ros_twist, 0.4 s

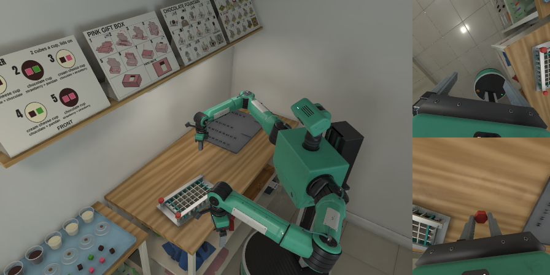R 467 -497 134, 0 0 -100, -45 -89 0, 29. L 587 273 320, 0 0 -100, 0 -100 0, 110. Base. Camera 841 994 1329, -21 -78 -59, -97 25 2

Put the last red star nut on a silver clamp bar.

right_twist: {linear: {x: 0.043, y: 0.224, z: 0.000}, angular: {x: 0.01, y: 0.00, z: 0.20}}
right_gripper: {position: 0.000}
left_twist: {linear: {x: 0.000, y: 0.001, z: 0.000}, angular: {x: 0.00, y: 0.00, z: 0.00}}
left_gripper: {position: 0.110}
cmd_vel: {linear: {x: 0.000, y: 0.000}, angular: {z: 0.000}}
